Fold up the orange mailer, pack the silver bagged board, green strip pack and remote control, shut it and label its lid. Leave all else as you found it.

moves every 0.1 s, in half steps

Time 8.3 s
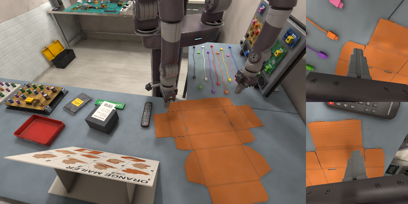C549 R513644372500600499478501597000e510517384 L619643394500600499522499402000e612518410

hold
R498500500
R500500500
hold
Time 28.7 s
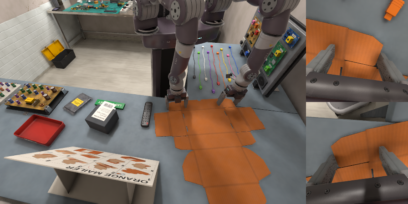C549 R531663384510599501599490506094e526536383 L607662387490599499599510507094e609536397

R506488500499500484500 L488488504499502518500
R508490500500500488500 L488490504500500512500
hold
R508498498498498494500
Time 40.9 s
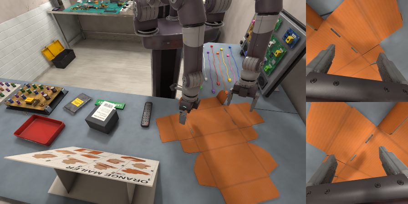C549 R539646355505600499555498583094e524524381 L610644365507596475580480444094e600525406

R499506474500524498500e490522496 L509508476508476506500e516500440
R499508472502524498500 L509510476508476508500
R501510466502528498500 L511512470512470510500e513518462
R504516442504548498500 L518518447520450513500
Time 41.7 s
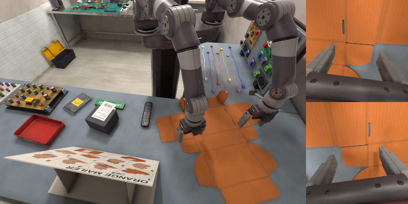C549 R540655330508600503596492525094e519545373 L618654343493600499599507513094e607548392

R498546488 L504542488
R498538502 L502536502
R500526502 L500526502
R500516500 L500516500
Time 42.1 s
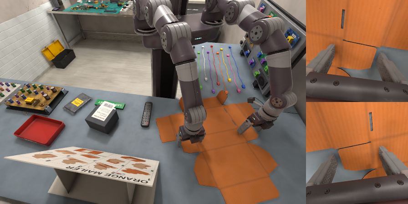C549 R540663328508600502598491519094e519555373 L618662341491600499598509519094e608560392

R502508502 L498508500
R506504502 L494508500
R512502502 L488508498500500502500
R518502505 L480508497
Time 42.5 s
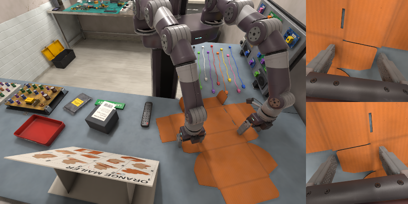C549 R541664328508600502598492520094e520557373 L618662341494600499598507520094e607560392

R520500505 L474506497
R512496502500500492500 L478502499498502510500
R508492502500500488500 L480496499497502516500
R508488502502500486500 L480492499497502518500
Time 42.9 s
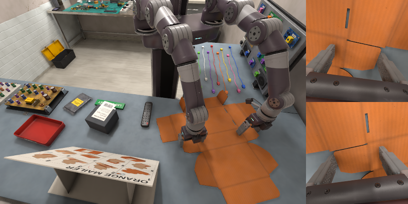C549 R543664329510599502598490519094e520556373 L617662340491600498598509520094e607560392

R510484502503500482500 L482488499497502520500
R512478504503500478500 L484484501495500522500
R514476504503498478500 L482480503495500524500
R514476504503498482500 L480476501497500520500
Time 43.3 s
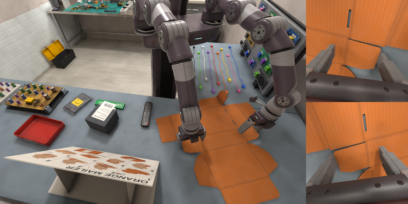C549 R542660328521598504596479519094e516552372 L617659340480598496596520519094e611558393

R518476505502500486500 L480476499497500516500
R520476507502500488500 L478478499
R520480507 L476482501
R522484507 L474484501
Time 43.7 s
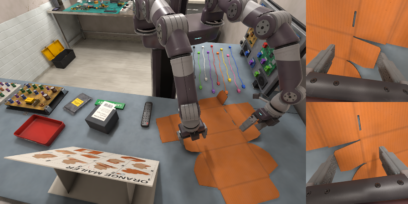C549 R543655328524597504595475519094e515548372 L616653340476597495595524519094e611554393

R518488507502500494500 L478490501500500506500
R500502502500500500500 L496504504502500500500
R480514499498500508500 L516516509502500492500
R474502497498500514500 L524502509502500486500
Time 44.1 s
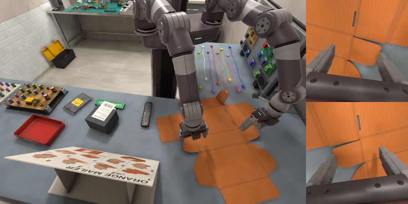C549 R543655328520598504596480519094e516547372 L616654340480598496596520519094e610553393

R478484499497500516500 L520484509503500484500
R486484502498500512500 L510484506502500488500
R494494502498500504500
hold
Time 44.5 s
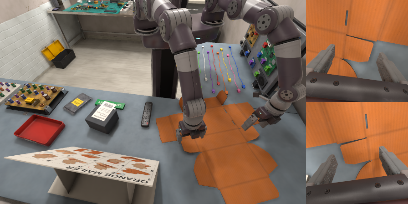C549 R540653328512599502597488519094e517545372 L619652341488599498597512520094e609549392

hold
R490500500496470502460 L508500504496530498460
R480502497492442504460 L518502507494558496460
R476504497492432504460 L522502507494568494460
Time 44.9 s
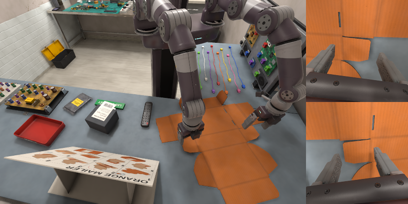C549 R538653327510599502591490540058e516545372 L621652341490599498599510498094e610550393

R474504497492432506460 L520502509494568494500
R474504497492432506460 L520502507494568494500
R476504497494430506481 L522502507494568494460
R476502497494432506500 L520504507496568494460
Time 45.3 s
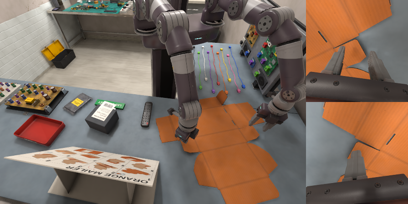C549 R532655326506600501559495581000e515546372 L626653342494600499585505448039e612551393

R476502497496432506500 L520504507498568494461
R476504497496432506500 L520504509498568494500
R476504495496432504500 L520502507498568496500
R476504497498430506500 L522502507498568496500
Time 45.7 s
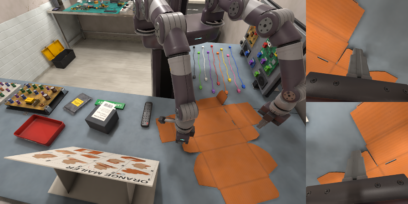C549 R527656325503600500511499599000e513547371 L631654343497600500548501412000e613553394

R478508497498436506500 L520506507500564494500
R490524500498462504500 L508524504500540496500
R500542502500486502500 L496542502
R506538502500498500500 L490538502
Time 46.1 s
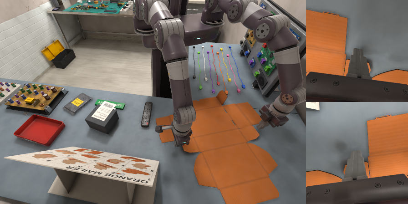C549 R525661324500600500480500598000e513553371 L633660344500600501519501402000e613559394

R508522502 L490522502
R510508504 L488508500
R512498508 L486500502
R514478506 L492498502
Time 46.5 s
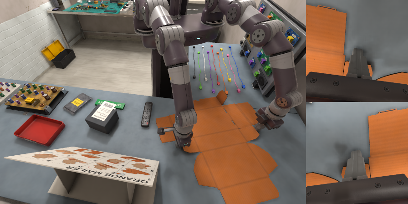C549 R527664325500600500480500598000e514556371 L631663343500600500520500402000e612562394

R516462505
R524450507 L496500502
R532446509
R544450511
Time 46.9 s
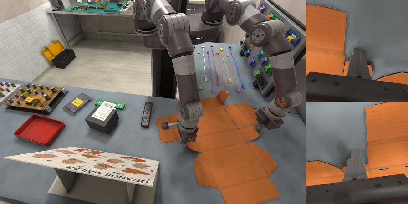C549 R532655326500600500480500598000e517547372 L631663343500600500520500402000e612562394

R554460514
R564472516
R568486516
R568504514
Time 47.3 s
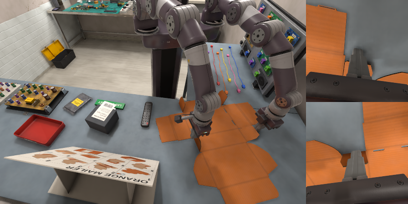C549 R545649329499600500480500598000e524543376 L631663343500600500520500402000e612562394

R564520514
R552534512
R540542511
R526544509
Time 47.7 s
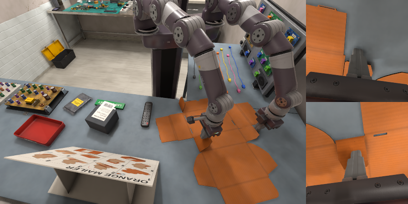C549 R557656331499600500480500598000e531554378 L631663343500600500520500402000e612562394

R516538505
R506528502 L494498502
R502518502 L490496502
R500510502 L488480500
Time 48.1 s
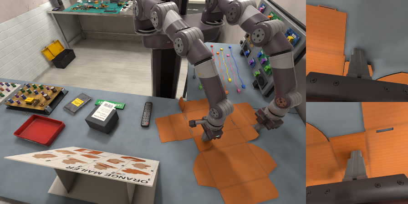C549 R559662331499600500480500598000e531562379 L630663343500600500520500402000e611562394

L486460500
L476448497
L466446495
L452450492
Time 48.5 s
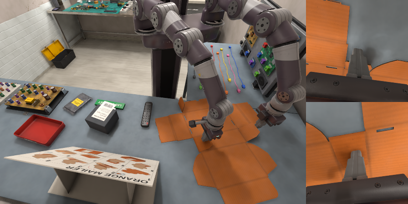C549 R559662331500600500480500598000e531563379 L626653343500600500520500402000e609551392

L442458490
L434472488
L430488488
L430504488
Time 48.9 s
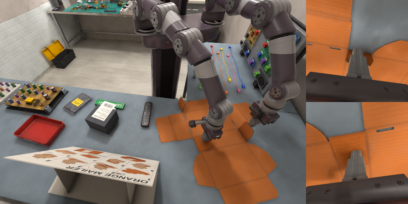C549 R559662331500600500480500598000e531563379 L613647340500600500520500402000e601544390

L434520488
L446534490
L458542493
L472542497
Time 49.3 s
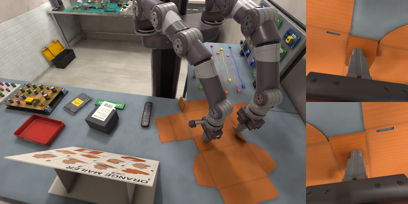C549 R559662331500600500480500598000e531563379 L601654337500600501520501402000e594551389

L482538499
L490528500
R498502504 L496518500
R498496502 L500502500
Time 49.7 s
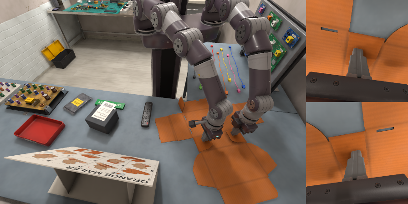C549 R559662331500600500480500598000e531563379 L598660337500600500520500402000e593558389

R496488502 L502492502
R488466500 L510468502
R480446499 L518446505
R470436497 L528438509
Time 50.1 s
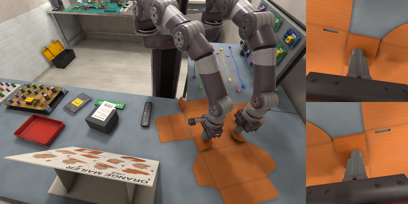C549 R557656331500600500480500598000e531554378 L600655337500600500520500402000e594551389

R460438497 L536440511
R458444495 L536444509
R464452495 L532452509
R478472497 L518472507
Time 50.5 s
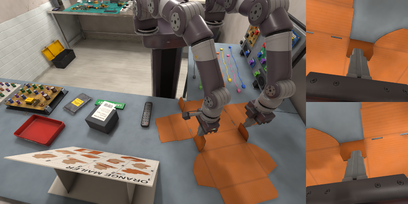C549 R549644329500600500480500598000e526541377 L608643339500600500520500402000e598540390

L506488502
R498498502 L500498502
hold
hold
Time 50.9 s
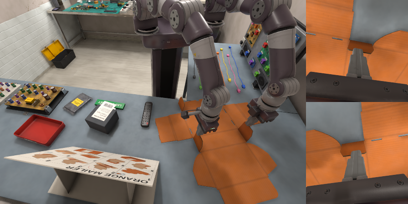C549 R549643329500600500480500598000e526540377 L609642339500600500520500402000e599539391

hold
hold
L498498504
hold
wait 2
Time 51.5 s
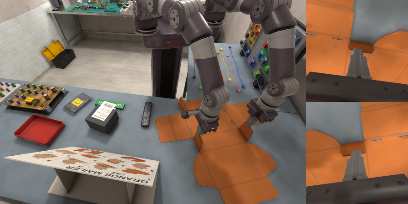C549 R549643329500600500480500598000e526540377 L609642339500600500520500402000e599539391

R479496531500532498540 L507496536500468500540
R456494561502562496540 L516494571500436502540
R444494566504574494540 L525494579502422504540
R438500560504580496540 L536500573502418504540
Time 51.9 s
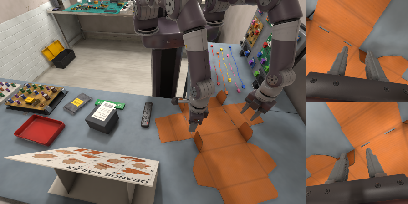C549 R539643340503600501524499597055e522530378 L613642352497600500562501421055e603531394

R431508544506584496540 L544508561504418504540
R423514530506586496524 L552514554504416504526
R423522522506586496500 L557520546504416504500
R423530518506588498500 L559528542504414504500
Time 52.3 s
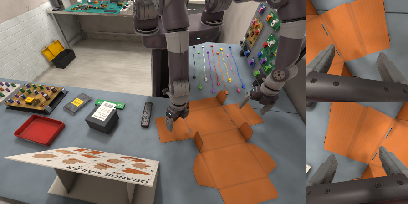C549 R523647346507600502578494562094e512527377 L625646363494600499596506474094e613529398

R430540510506586498500 L557540538506416504500
R440550504506580496500 L551548528506424504500
R462556503504550498500 L531552517502452502500
R486552502 L510550506500484500500
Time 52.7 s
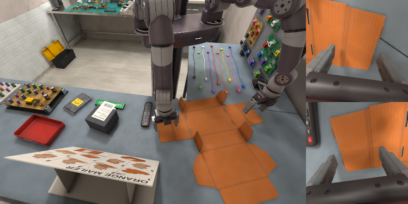C549 R513658347509600502598491519094e504535374 L634657368491600498598509519094e622538400

R498540504 L500540502
R500528502 L498526502
R500516502498500500500 L498514502
R500508502 L496508502
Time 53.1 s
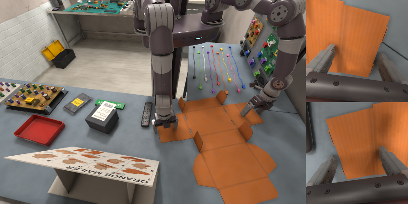C549 R513664347508600501598491519094e504541372 L634662368491600498598509519094e622545400

R506504502 L492506500
R512504504 L486506500
R520504505 L478504497
R522502505 L476502497
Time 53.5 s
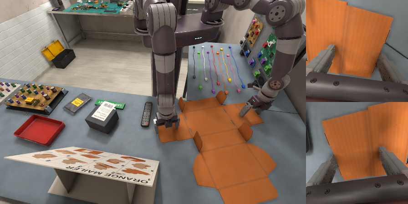C549 R515664348507600501598493519094e506541373 L632662368493600498598507520094e621544399

R516498503502500492500 L482500497500502508500
R516492503502498486500 L480494501500500512500
R514488504505498484500 L480490503497500516500
R514484504505498482500 L480486505497500520500
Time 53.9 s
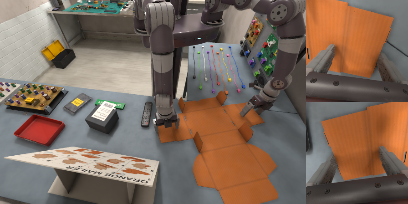C549 R515662348512599502597488519094e504540373 L632661367489599497597511519094e622544400

R516482507505500478500 L480484503497500524500
R516480505505498476500 L478482503497500526500
R518478505505498478500e482494497 L476482503497500522500e510506506
R520478505503498482500 L476480501497500518500
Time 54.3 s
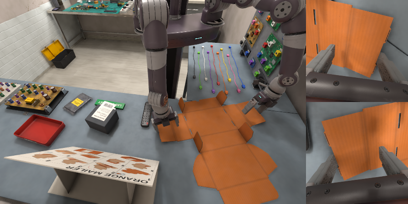C549 R515658347522597504596478519094e500538373 L632656367479598495596522519094e625542402

R520480507502500486500 L474482501
R522482509 L472484501500500512500
R526482509 L470484501
R526484509 L468486501
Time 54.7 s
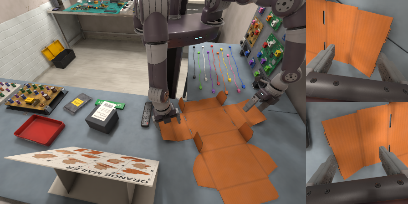C549 R517652348523597504595477518094e500533374 L630651367478597495596523519094e624538402

R522492509
L478506503
L480508503
R514508506
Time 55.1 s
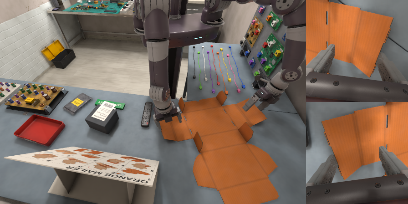C549 R518651348523597504595477519094e501532374 L630650367478597495596523519094e623536402

hold
hold
R518500507 L488522506500500508500
R524490509502498494500 L500538506502500506500
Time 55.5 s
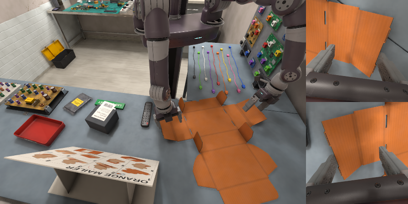C549 R518650348523597504595477519094e501531375 L631652367479598495596522519094e623537402

R536484511502500498500 L504554508504500496500
R546482511502500502500 L500560508507500482500
R558488514502500502500 L494546506505500484500
R568496516500498500500 L492520504500500496500
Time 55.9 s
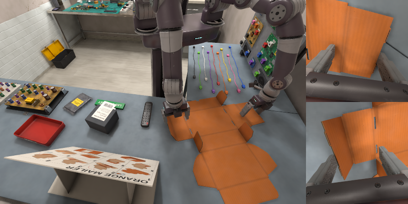C549 R526646349516599503597484518094e509525377 L633661368491600498598509519094e621544400

R573512518500498500500
R577530519500498500500
R570552516502500500500 L492500500
R556570514502500498500
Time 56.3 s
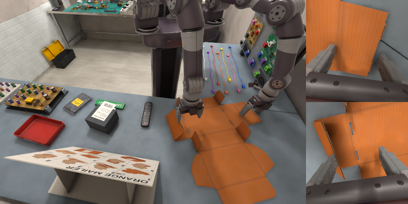C549 R542651353509600502598491519094e522528380 L632662368491600498598510520094e621545400

R536568507500500498500
R524546503498500502500
R516538505498500502500 L494498502
R510532502 L492496502498502506500
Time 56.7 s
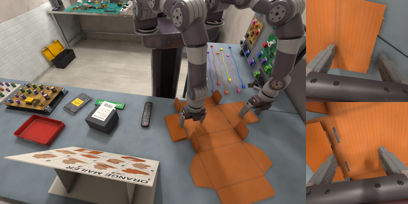C549 R547661354506600502598493519094e528539380 L631662367490599498598510519094e621544400

R504522502 L492488502498500512500
R500510502 L494478500497500520500
L494466498495500522500
L492458498495500520500
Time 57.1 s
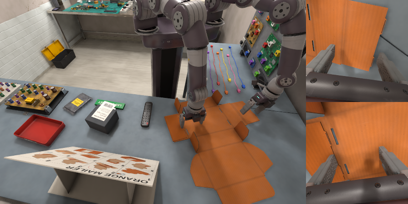C549 R547663354506600501598494519094e529542380 L630656367477597495595524519094e624543402

L484456497
L474456497500500502500
L462458495502500494500
L450464492502500490500
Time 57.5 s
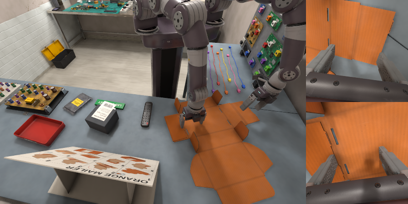C549 R547663354506600501598494519094e529542380 L624647366477597495595524519094e621534402

L444476490502500488500
L438486488502500490500
L434500488502502492500
L430516490502502492500
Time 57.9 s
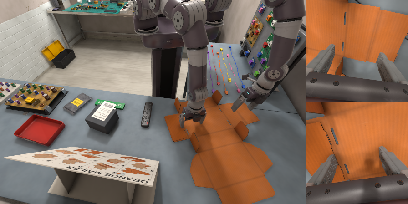C549 R547663354506600501598494519094e529542380 L610646363484599497597516519094e610529398

L436532490502500490500
L446544492502500490500
L462548495500500492500
L478544497500500492500
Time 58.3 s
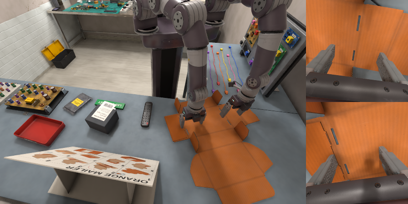C549 R547663354506600501598494519094e529542380 L601655362490600498598510519094e600535393

L488538500500500494500
L492532500
R500498502 L498514500
R498486502 L500488502
